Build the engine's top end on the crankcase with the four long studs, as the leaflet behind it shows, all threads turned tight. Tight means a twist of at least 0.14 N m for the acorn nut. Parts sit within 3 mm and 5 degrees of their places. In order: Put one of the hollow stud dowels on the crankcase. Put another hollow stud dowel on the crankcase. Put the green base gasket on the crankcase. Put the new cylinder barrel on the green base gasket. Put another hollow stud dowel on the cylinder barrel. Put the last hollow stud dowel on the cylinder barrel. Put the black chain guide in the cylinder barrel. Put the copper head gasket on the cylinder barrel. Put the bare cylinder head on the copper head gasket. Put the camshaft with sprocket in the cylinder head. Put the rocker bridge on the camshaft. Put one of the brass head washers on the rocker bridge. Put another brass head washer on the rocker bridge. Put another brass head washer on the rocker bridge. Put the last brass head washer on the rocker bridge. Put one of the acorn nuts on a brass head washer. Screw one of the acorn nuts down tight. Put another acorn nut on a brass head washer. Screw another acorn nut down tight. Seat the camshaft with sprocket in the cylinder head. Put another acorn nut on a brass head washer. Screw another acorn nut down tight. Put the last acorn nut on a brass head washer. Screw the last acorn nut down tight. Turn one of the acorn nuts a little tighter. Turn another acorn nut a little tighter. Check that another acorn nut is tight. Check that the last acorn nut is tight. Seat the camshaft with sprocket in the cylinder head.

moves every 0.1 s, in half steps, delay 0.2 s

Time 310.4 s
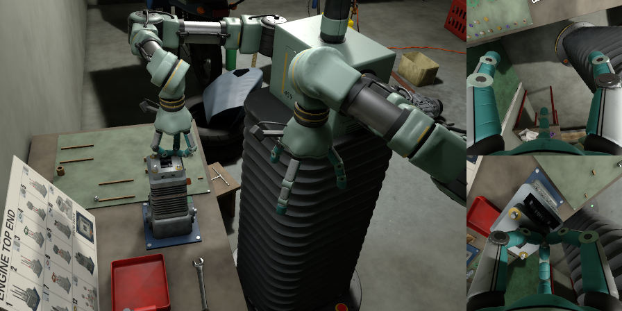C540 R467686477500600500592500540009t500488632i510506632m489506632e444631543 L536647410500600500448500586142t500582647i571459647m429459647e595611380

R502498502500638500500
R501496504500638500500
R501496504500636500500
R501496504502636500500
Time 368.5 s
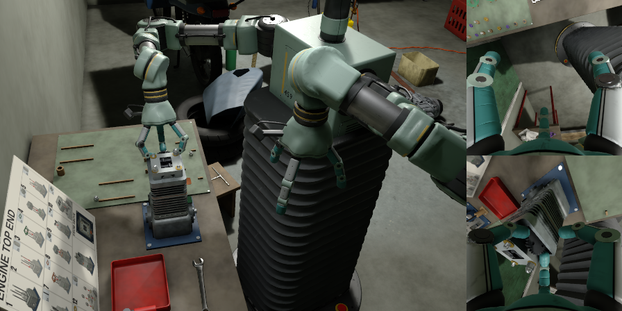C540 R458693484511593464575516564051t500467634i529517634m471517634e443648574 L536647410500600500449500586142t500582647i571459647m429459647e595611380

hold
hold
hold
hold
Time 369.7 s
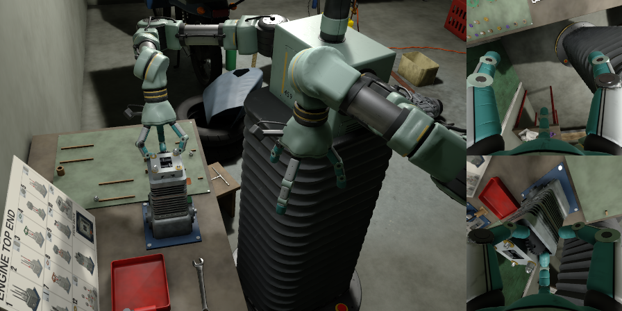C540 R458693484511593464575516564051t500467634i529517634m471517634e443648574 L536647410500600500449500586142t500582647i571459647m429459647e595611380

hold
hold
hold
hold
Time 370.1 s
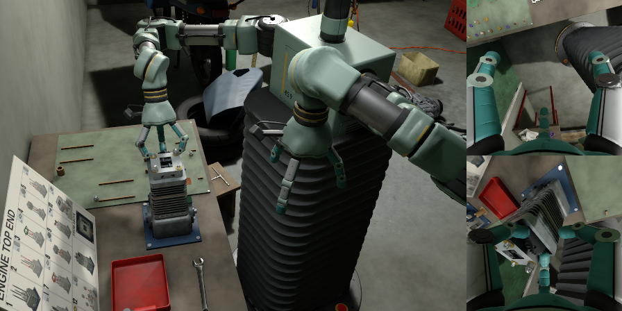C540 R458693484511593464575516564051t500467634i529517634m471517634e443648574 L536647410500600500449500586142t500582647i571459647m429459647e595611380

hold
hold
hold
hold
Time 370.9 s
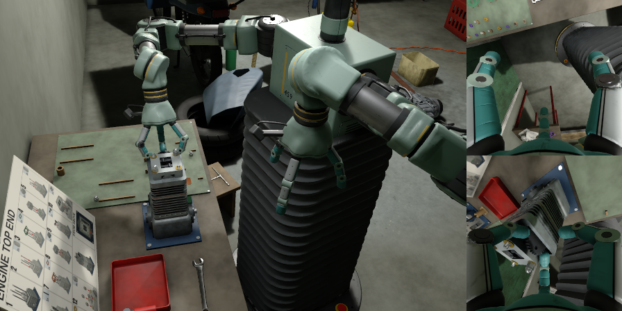C540 R458693484511593464575516564051t500467634i529517634m471517634e443648574 L536647410500600500449500586142t500582647i571459647m429459647e595611380

hold
hold
hold
hold
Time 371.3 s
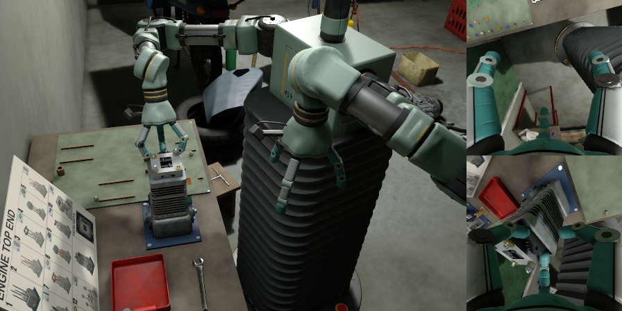C540 R458693484511593464575516564051t500467634i529517634m471517634e443648574 L536647410500600500449500586142t500582647i571459647m429459647e595611380

hold
hold
hold
hold
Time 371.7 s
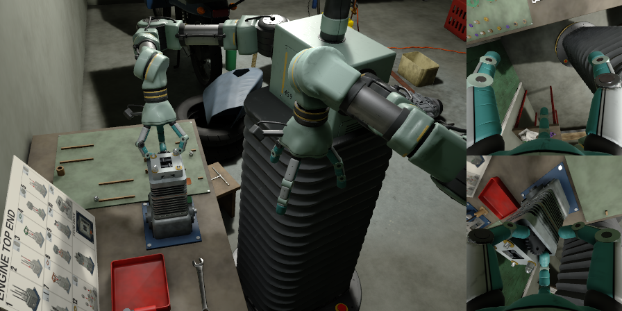C540 R458693484511593464575516564051t500467634i529517634m471517634e443648574 L536647410500600500449500586142t500582647i571459647m429459647e595611380

hold
hold
hold
hold
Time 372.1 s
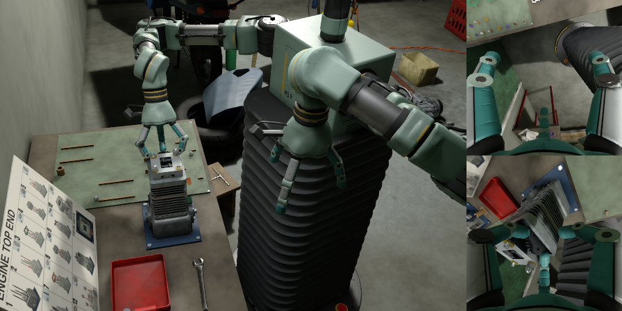C540 R458693484511593464575516564051t500467634i529517634m471517634e443648574 L536647410500600500449500586142t500582647i571459647m429459647e595611380

hold
hold
hold
hold
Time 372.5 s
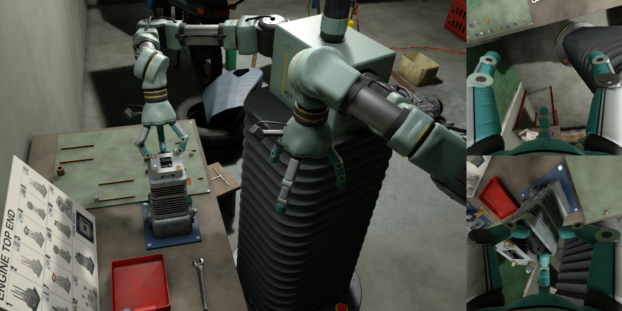C540 R458693484511593464575516564051t500467634i529517634m471517634e443648574 L536647410500600500449500586142t500582647i571459647m429459647e595611380

hold
hold
hold
hold
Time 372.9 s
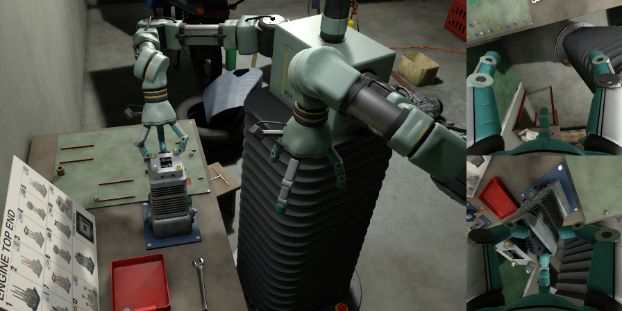C540 R458693484511593464575516564051t500467634i529517634m471517634e443648574 L536647410500600500449500586142t500582647i571459647m429459647e595611380

hold
hold
hold
hold
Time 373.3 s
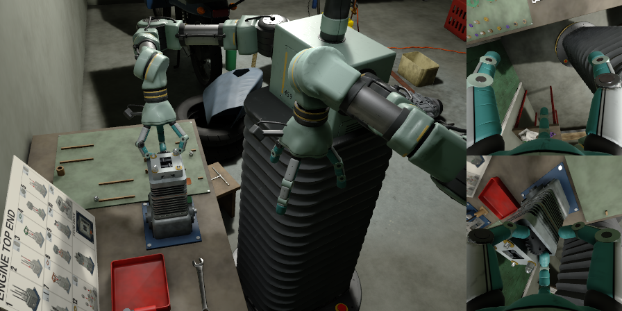C540 R458693484511593464575516564051t500467634i529517634m471517634e443648574 L536647410500600500449500586142t500582647i571459647m429459647e595611380

hold
hold
hold
hold
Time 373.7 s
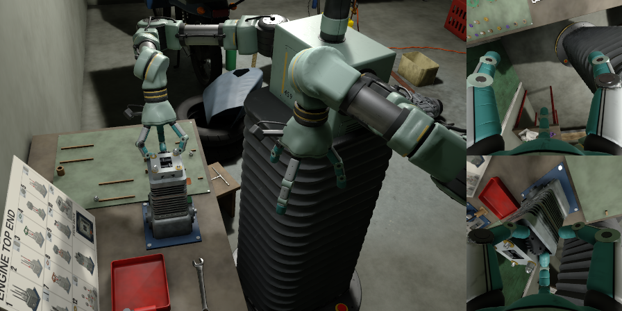C540 R458693484511593464575516564051t500467634i529517634m471517634e443648574 L536647410500600500449500586142t500582647i571459647m429459647e595611380

hold
hold
hold
hold
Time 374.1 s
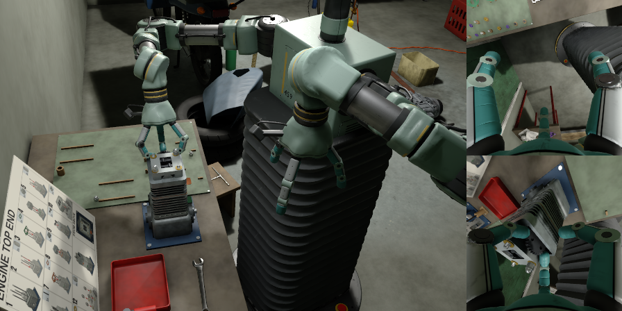C540 R458693484511593464575516564051t500467634i529517634m471517634e443648574 L536647410500600500449500586142t500582647i571459647m429459647e595611380

hold
hold
hold
hold
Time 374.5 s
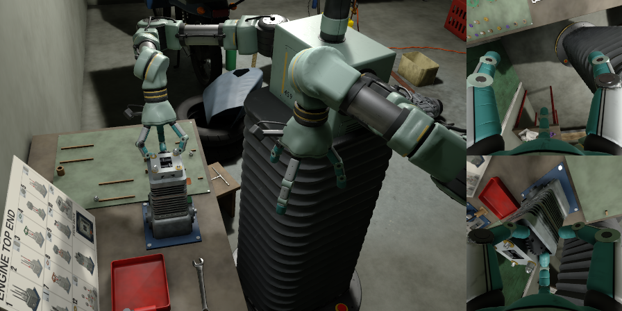C540 R458693484511593464575516564051t500467634i529517634m471517634e443648574 L536647410500600500449500586142t500582647i571459647m429459647e595611380

hold
hold
hold
hold
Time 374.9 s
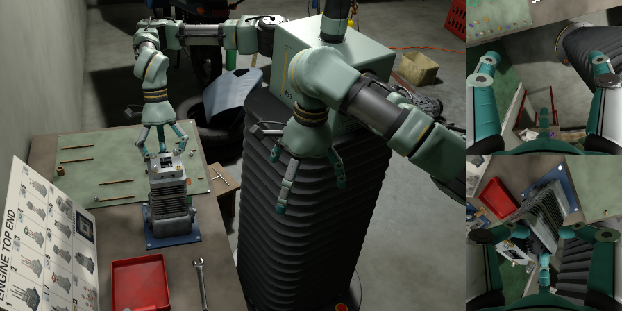C540 R458693484511593464575516564051t500467634i529517634m471517634e443648574 L536647410500600500449500586142t500582647i571459647m429459647e595611380

hold
hold
hold
hold
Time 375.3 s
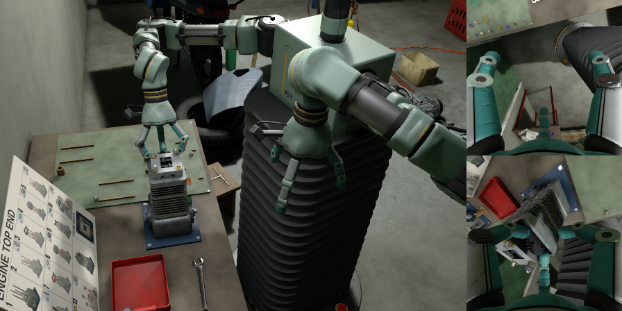C540 R458693484511593464575516564051t500467634i529517634m471517634e443648574 L536647410500600500449500586142t500582647i571459647m429459647e595611380

hold
hold
hold
hold
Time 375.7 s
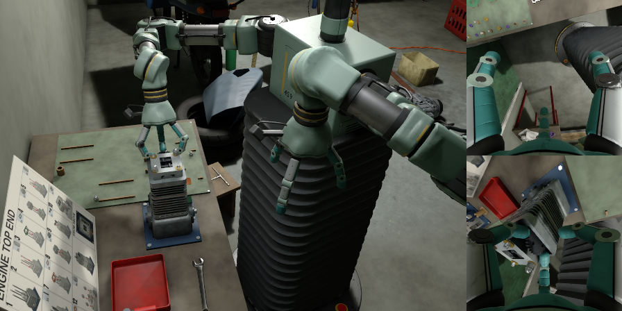C540 R458693484511593464575516564051t500467634i529517634m471517634e443648574 L536647410500600500449500586142t500582647i571459647m429459647e595611380

hold
hold
hold
hold
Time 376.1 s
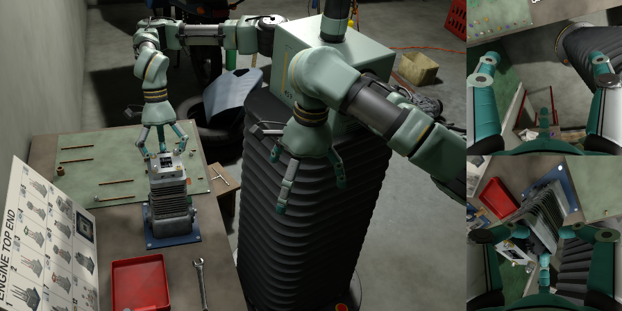C540 R458693484511593464575516564051t500467634i529517634m471517634e443648574 L536647410500600500449500586142t500582647i571459647m429459647e595611380

hold
hold
hold
hold
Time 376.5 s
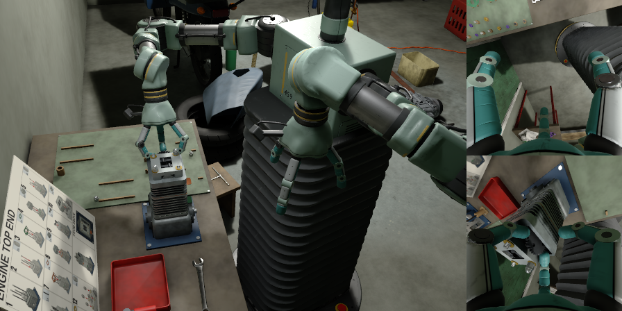C540 R458693484511593464575516564051t500467634i529517634m471517634e443648574 L536647410500600500449500586142t500582647i571459647m429459647e595611380

hold
hold
hold
hold
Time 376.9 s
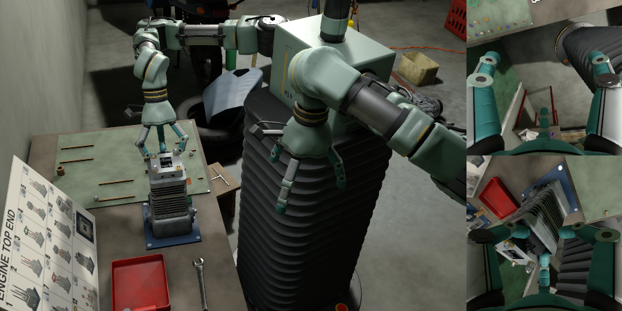C540 R458693484511593464575516564051t500467634i529517634m471517634e443648574 L536647410500600500449500586142t500582647i571459647m429459647e595611380

hold
hold
hold
hold
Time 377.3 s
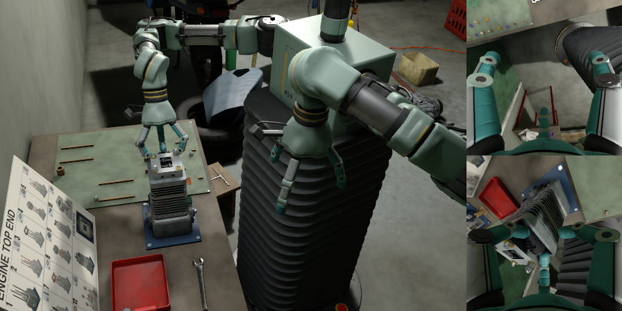C540 R458693484511593464575516564051t500467634i529517634m471517634e443648574 L536647410500600500449500586142t500582647i571459647m429459647e595611380

hold
hold
hold
hold
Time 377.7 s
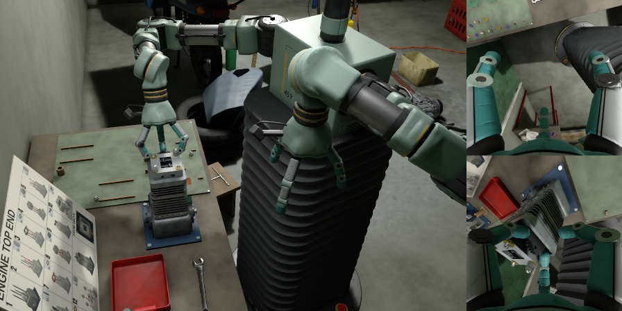C540 R458693484511593464575516564051t500467634i529517634m471517634e443648574 L536647410500600500449500586142t500582647i571459647m429459647e595611380

hold
hold
hold
hold
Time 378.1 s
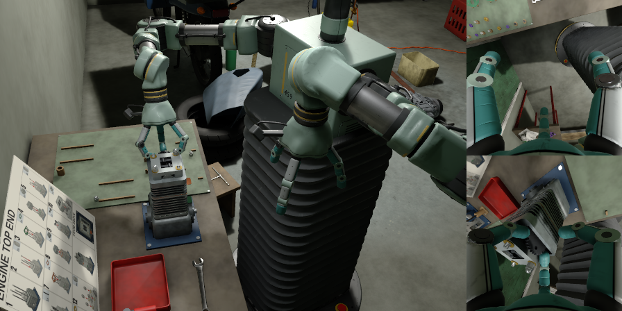C540 R458693484511593464575516564051t500467634i529517634m471517634e443648574 L536647410500600500449500586142t500582647i571459647m429459647e595611380

hold
hold
hold
hold
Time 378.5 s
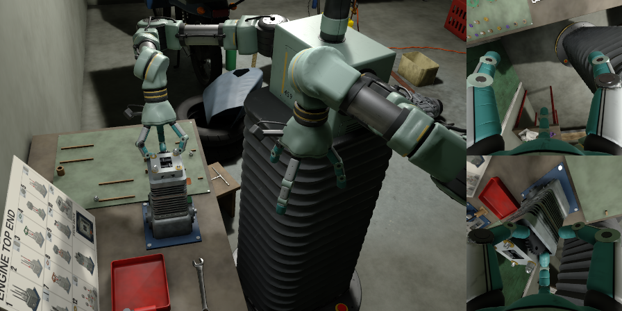C540 R458693484511593464575516564051t500467634i529517634m471517634e443648574 L536647410500600500449500586142t500582647i571459647m429459647e595611380

hold
hold
hold
hold
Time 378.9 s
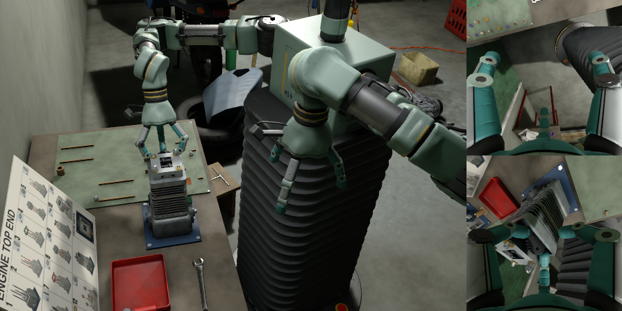C540 R458693484511593464575516564051t500467634i529517634m471517634e443648574 L536647410500600500449500586142t500582647i571459647m429459647e595611380

hold
R502502500
R500502500
hold
